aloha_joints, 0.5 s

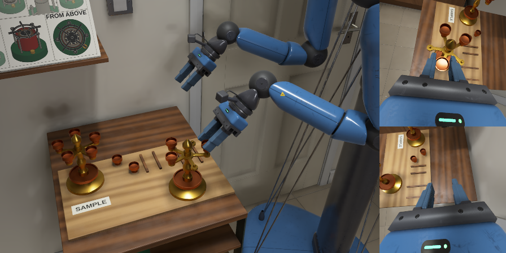R joints -11 -10 122 10 -69 160, 503 -99 207, 65 28 -71, 48 -87 9, 45. L joints -24 -24 130 -33 -74 -133, 410 196 185, 65 28 -71, 39 -92 0, 33. Torso joints 776. Base. Camera 391 1034 845, 6 -81 -59, -100 -8 0
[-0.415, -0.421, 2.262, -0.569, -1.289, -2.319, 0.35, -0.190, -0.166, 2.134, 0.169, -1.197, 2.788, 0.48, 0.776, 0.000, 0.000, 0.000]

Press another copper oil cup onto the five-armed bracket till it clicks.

[-0.419, -0.422, 2.243, -0.574, -1.274, -2.305, 0.00, -0.190, -0.166, 2.134, 0.169, -1.197, 2.788, 0.48, 0.776, 0.000, 0.000, 0.000]
